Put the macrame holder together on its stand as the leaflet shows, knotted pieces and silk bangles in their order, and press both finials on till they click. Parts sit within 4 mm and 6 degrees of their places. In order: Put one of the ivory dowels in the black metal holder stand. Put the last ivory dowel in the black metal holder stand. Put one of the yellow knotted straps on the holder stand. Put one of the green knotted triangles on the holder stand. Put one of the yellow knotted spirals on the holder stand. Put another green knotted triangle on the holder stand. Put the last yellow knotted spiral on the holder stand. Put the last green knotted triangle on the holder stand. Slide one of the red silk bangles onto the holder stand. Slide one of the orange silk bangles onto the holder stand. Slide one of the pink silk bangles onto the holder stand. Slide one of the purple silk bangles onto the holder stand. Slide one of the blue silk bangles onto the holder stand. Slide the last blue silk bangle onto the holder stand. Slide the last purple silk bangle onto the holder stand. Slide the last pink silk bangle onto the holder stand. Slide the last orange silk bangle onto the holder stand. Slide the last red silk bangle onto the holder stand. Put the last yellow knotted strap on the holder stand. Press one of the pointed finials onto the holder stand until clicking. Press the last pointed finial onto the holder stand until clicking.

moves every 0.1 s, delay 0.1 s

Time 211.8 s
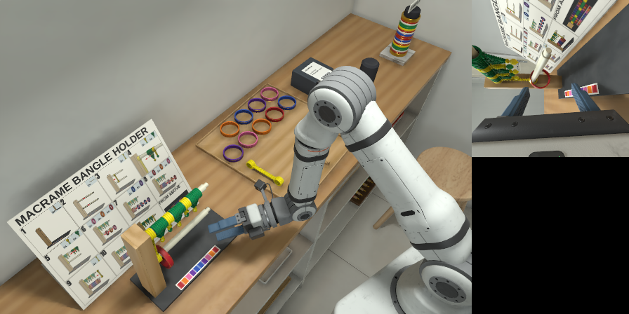C549 R485726384406526478519593531077e548618390

R522504554517494496500
R517503556516494496500
R512503557516495496500
R509504558516495496500
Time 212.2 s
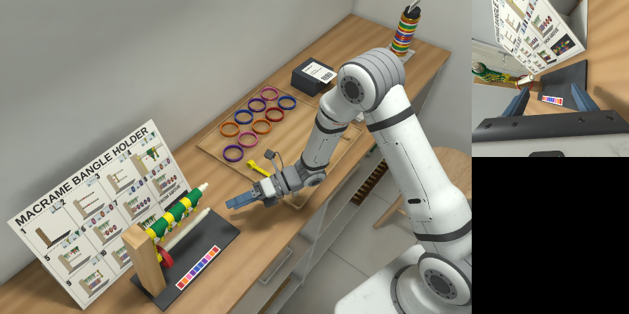C549 R494727403409535477519583552077e562616400

R507504559516495496500
R505504559516496496500
R503504559516496496500
R502504559516496496500
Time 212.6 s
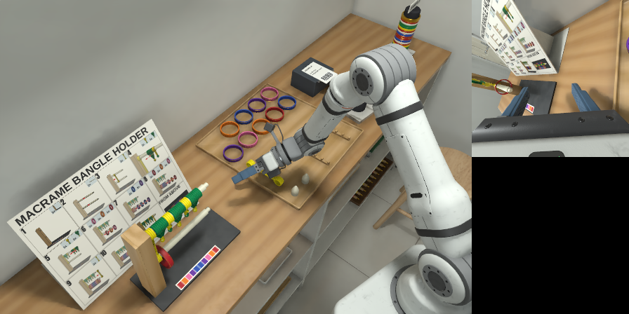C549 R498729428413546479519568571077e569618406

R501505560516496495500
R500505559516496495500
R499506559516496495500
R499507560517496495500
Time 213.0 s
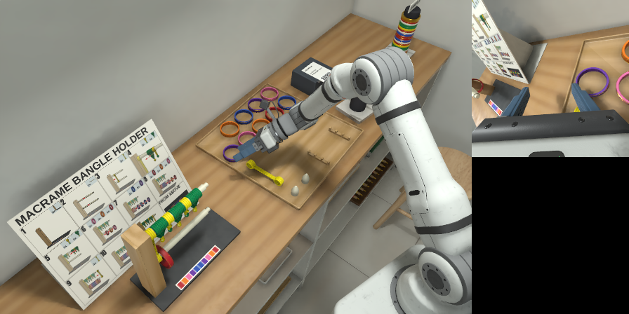C549 R499731456419556486517546587077e571624412

R497508559517496495500
R496509558518495495500
R494511554518495494500
R494511548517495494500
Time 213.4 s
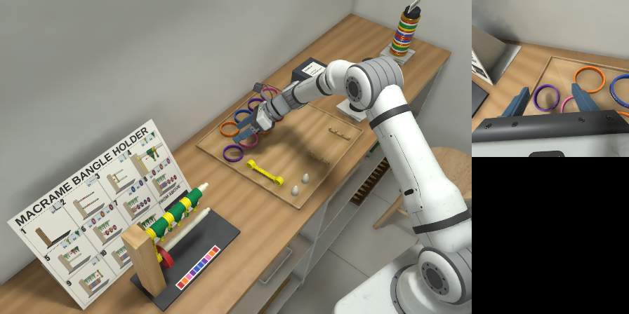C549 R499734481424565495513522597077e571635419

R494510535514497495500
R495507522510498497500
R497504509
hold
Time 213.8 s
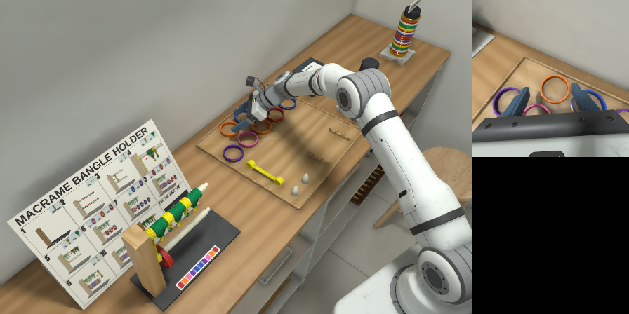C549 R497738497429570505508502600077e569645423

R500500500
hold
R499500500
R498503500
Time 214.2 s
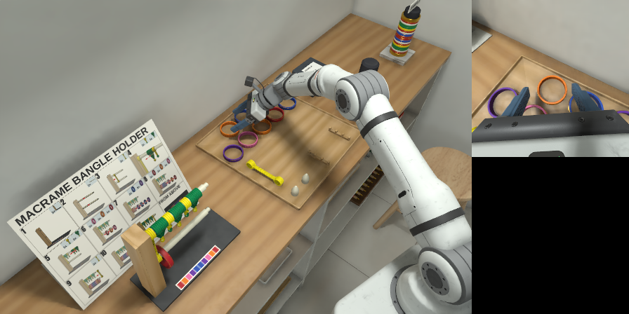C549 R496739497429570505508501600077e569646423

R496507501501500500500
R493513501
R491517501
R491517501500499499500
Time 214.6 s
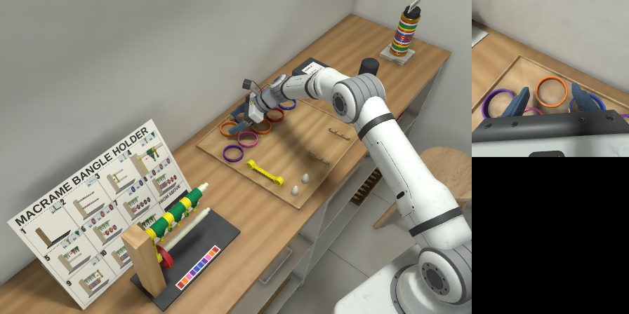C549 R495742498429570506508500600077e568649424

R492514501
R495509500500500500500
R497506500
hold
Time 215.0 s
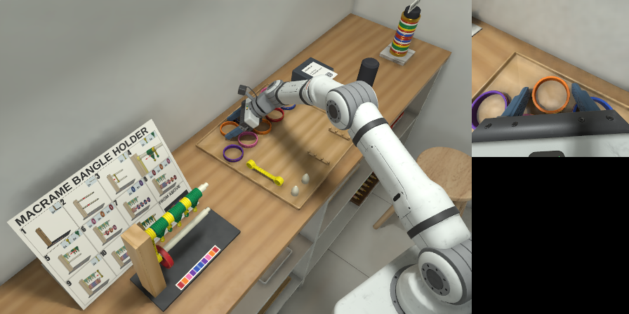C549 R491748498430571505507500600077e566655425

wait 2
R500499499500500500460
R500500499500500500460
R500500500500500500460
R501500500500500500460
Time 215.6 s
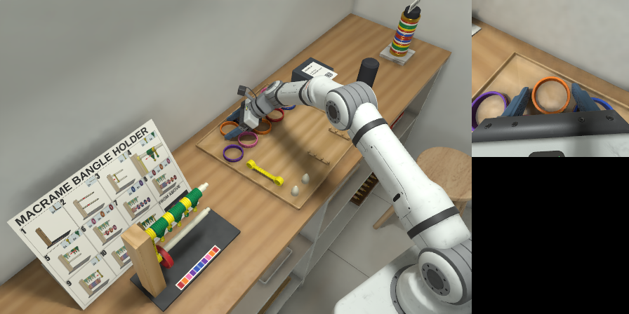C549 R491749498430571505507500600074e566655425

R501499500500500500490
R500499500500500500490
R500497500500500500490
R500494500
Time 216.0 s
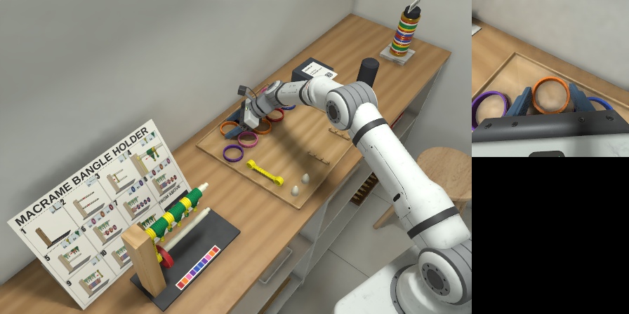C549 R491748498430571505507500600068e566655425

R500488500
R500483500
R500482499
R500485499
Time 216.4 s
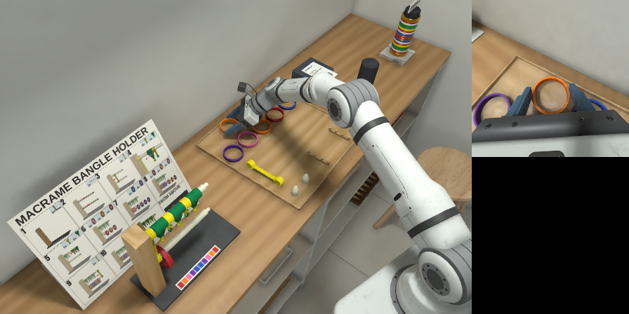C549 R491745498430571505507500600068e566652424

R500490500
hold
hold
hold
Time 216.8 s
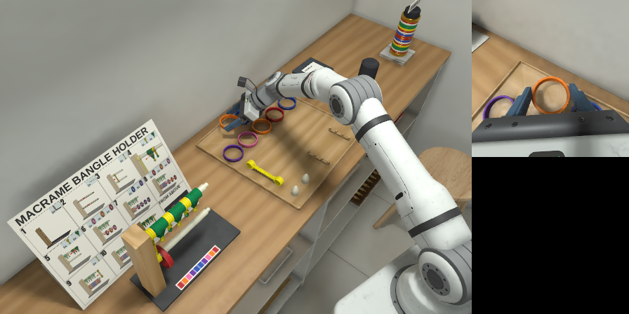C549 R491740498430571505507500600068e566650423

R500496494497501501500
R500493487494503503500
R499488477489505504500
R499487469485506505500
R498487463482506506500
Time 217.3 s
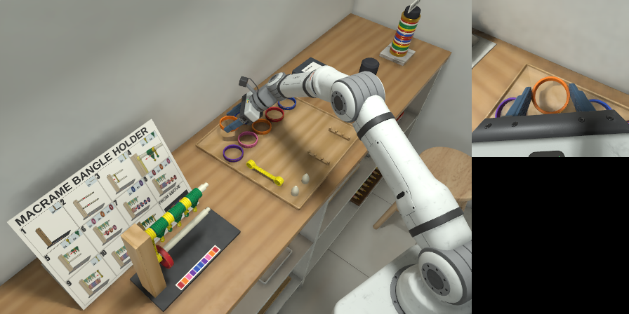C549 R491737493427569502511509599068e567645422

R499489461482506506500
R498490459482506506500
R498492458481507506500
R498494458481507506500
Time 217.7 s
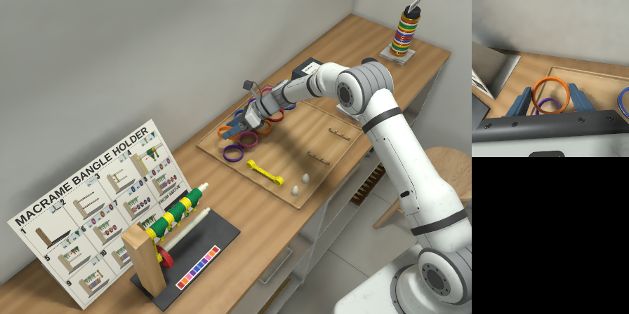C549 R490733477421561493519535592068e567636418

R498494458482506506500
R498495457482506506500
R498495457482506506500
R498497457481506505500
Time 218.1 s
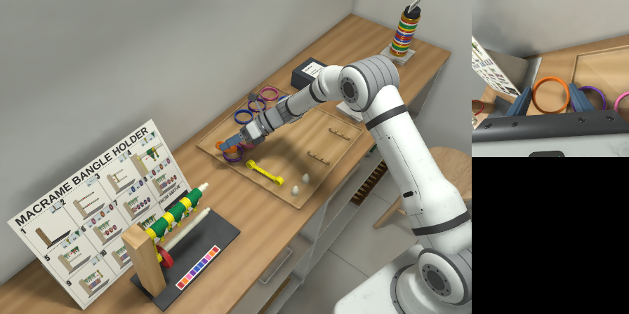C549 R489730459415551486523559577068e567629413

R498497457481506505500
R497497457482506505500
R497496458482506505500
R497496459481506505500
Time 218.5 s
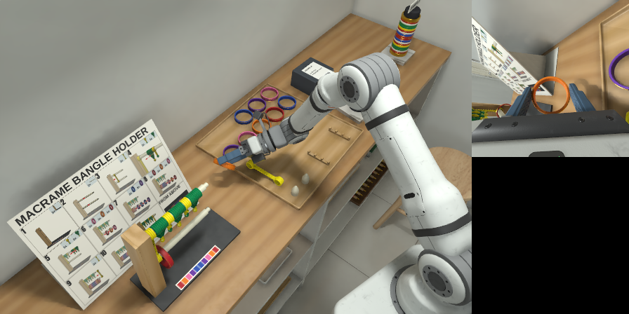C549 R488729441410540482524579556068e565626410

R497498459481507506500
R497498460482507506500
R496497460482507505500
R495497462482507505500
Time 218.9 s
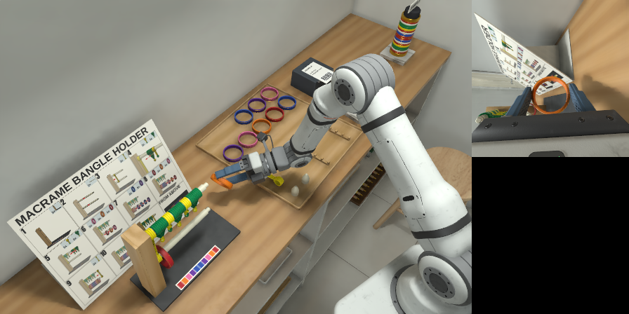C549 R486728424405528483522593530068e561625406

R495497464482507505500
R494498468482507505500
R493498471483506505500
R493498478487505504500
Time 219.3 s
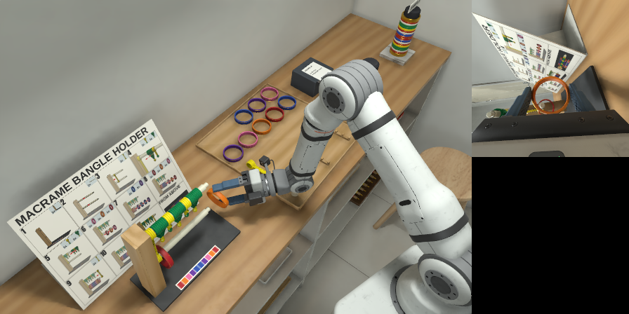C549 R484727409402517487517599503068e554625402

R495498487491504503500
R498499494
hold
R500500500500500500500
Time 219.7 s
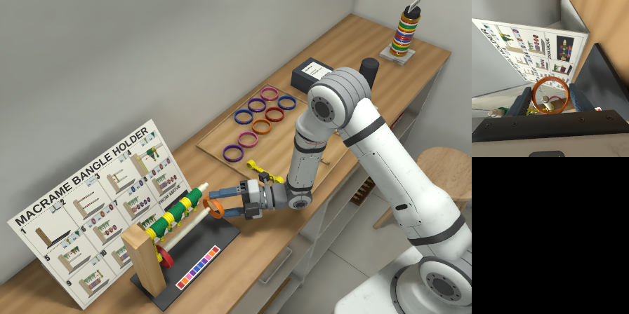C549 R482726403401511491512599488068e549627399

hold
R500500499
R497500496
R492500491499500500500
R485500483
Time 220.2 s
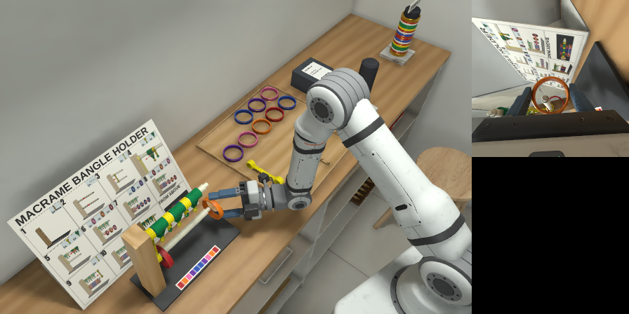C549 R481726402401511491512599488068e548627399

R479501475
R473500466
R468500461
R466499459
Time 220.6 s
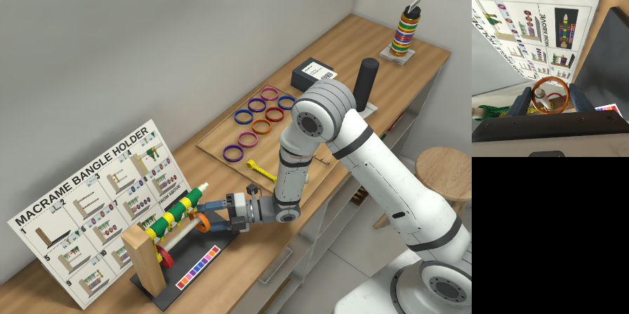C549 R473726392401511491512598487068e540628391

R467499460
R471499464
R476500470
R483502479
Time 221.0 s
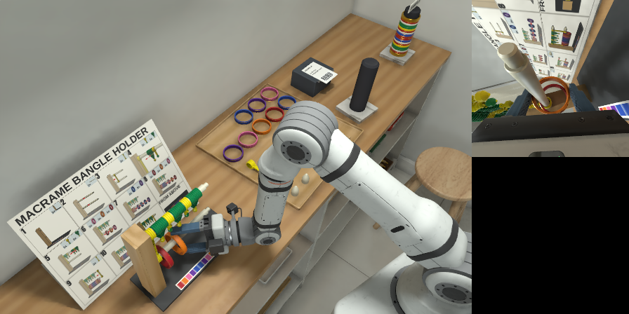C549 R458726374401511491512598487068e530628375

R490503488
R496503494
hold
hold
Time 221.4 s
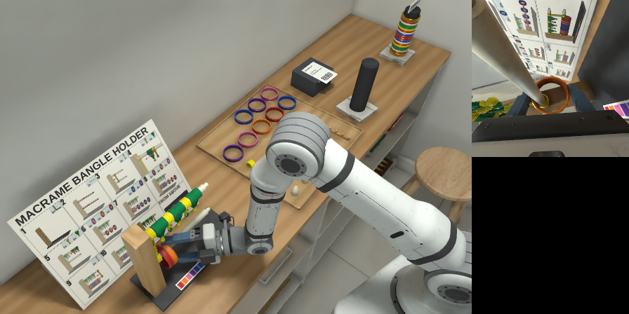C549 R454727370401510491511598487068e526629370

hold
R500500500500500500514
R500500500500500500512
hold
hold
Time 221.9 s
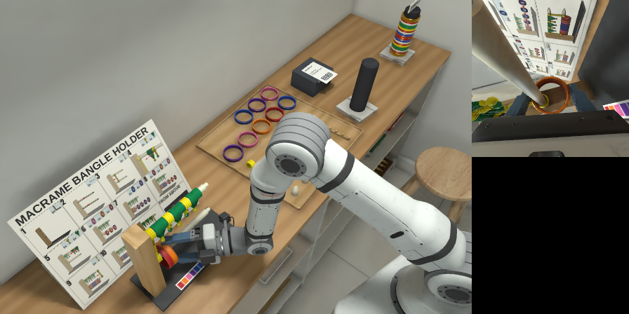C549 R454727370401510491511598487070e526629370

hold
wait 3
R508498495
R516496489501500500500
R527495486504498499500
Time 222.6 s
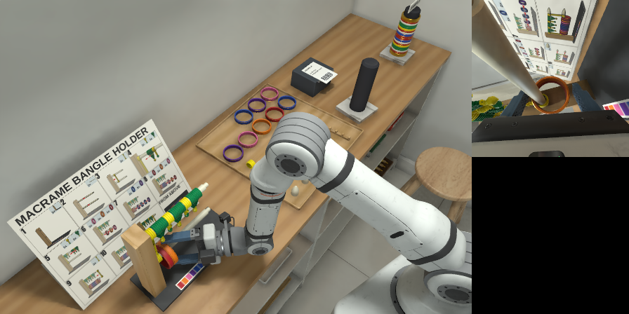C549 R455727369401510491511598487080e526629369

R534495488507496499500
R535496501511494498500
R531498515515492497500
R529500526517491496500
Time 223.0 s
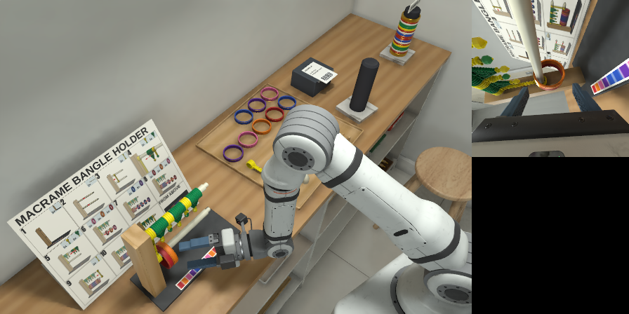C549 R466725365401513488513599495080e530624371

R530501531517491497500
R531501535517491497500
R531501539517492496504
R530502543517492496500
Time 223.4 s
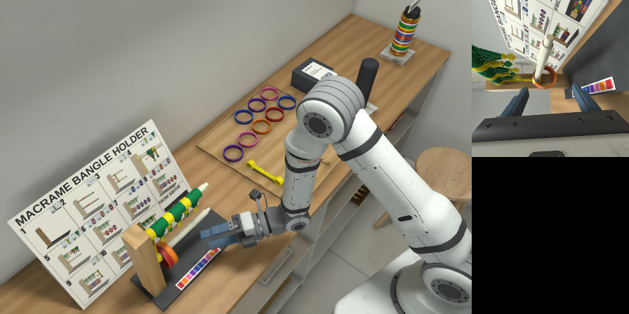C549 R480725378405522480517596524080e543619385

R528502545518492497500
R525503549518493497500
R522503551517494496497
R519503553517494496500
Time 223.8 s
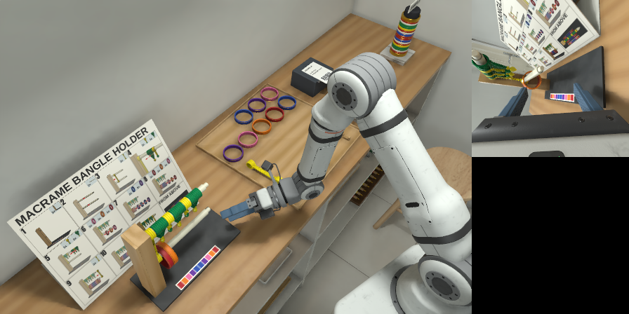C549 R492726396409533476518585549084e558616396

R517503554517494496500
R516503555517494496500
R515503556517494496500
R513504556516494496500
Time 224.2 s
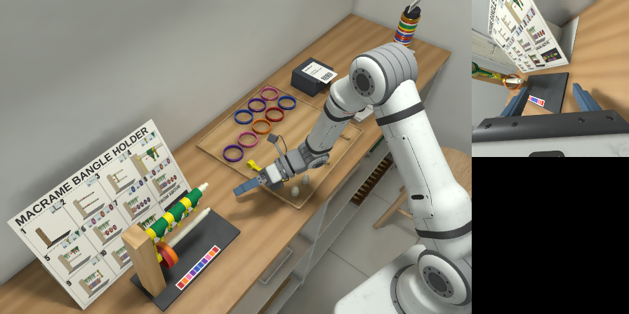C549 R500728419413544478517569570081e568615403

R512505556516495496500
R511505556517495496500
R511506556517495496500
R510507557517494496500
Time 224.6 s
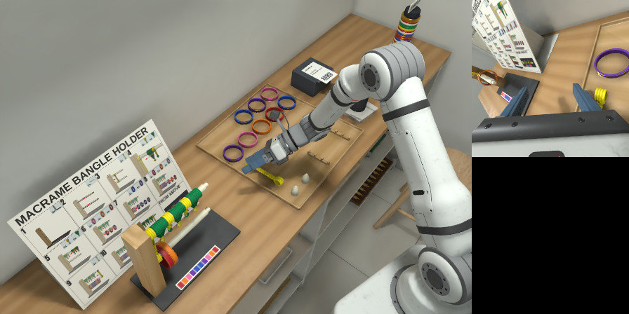C549 R506730443417553482514550586081e574619409

R509508556517494495500
R508509555518494495500
R507510552518494495500
R505511547517494495500
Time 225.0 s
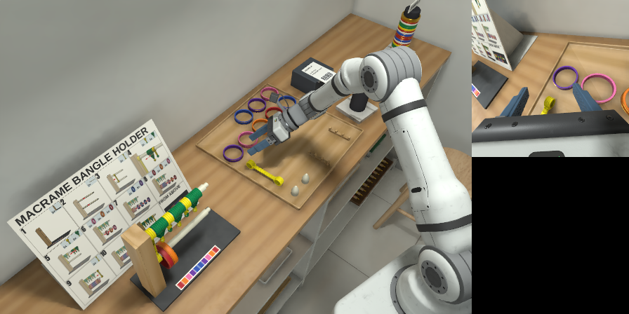C549 R510733466423563489508526596081e577626415

R503512541516494495500
R502510529513495496500
R501507518509497497500
R500503508505499498500
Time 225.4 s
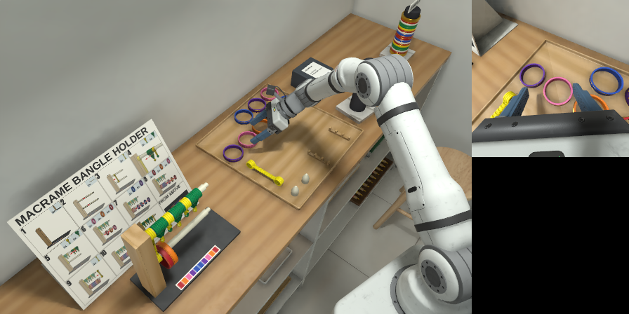C549 R512738483428569497500504600081e577634420

hold
R499500500500500500500
hold
hold
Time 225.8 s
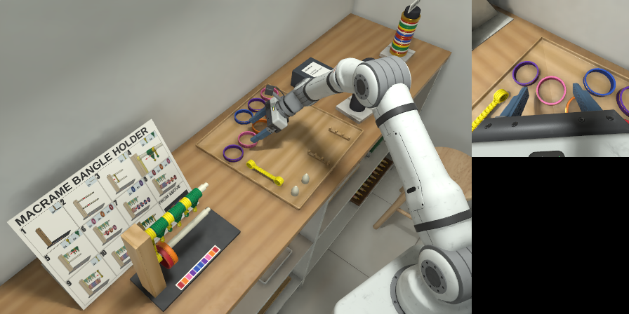C549 R512739486429571499499500600081e577635421

R499503499
R497508499
R494514499
R492518500
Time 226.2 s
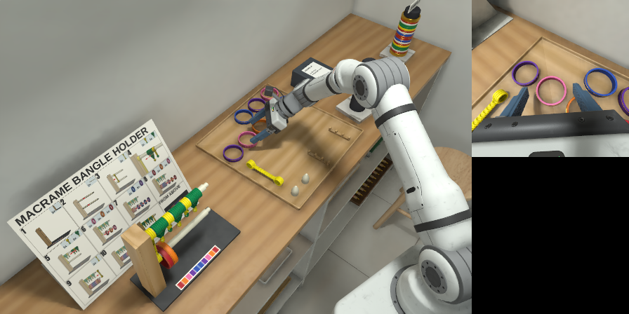C549 R511740486429570499499500600081e576636421

R492517500
R493515500
R495510499
R497506499
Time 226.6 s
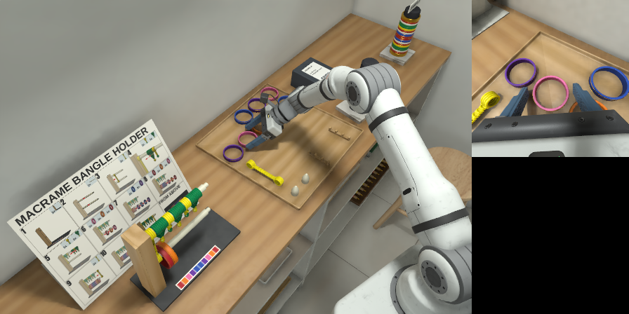C549 R508747486429571499499500600081e574642423

hold
hold
R500499500500500500460
R500499500500500500460
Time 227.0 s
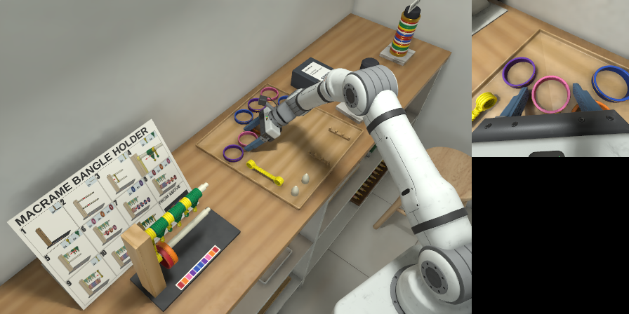C549 R507749485429571499499500600081e573643423

R500500500500500500460
R500500500500500500460
R500499500500500500490
R500495500500500500490
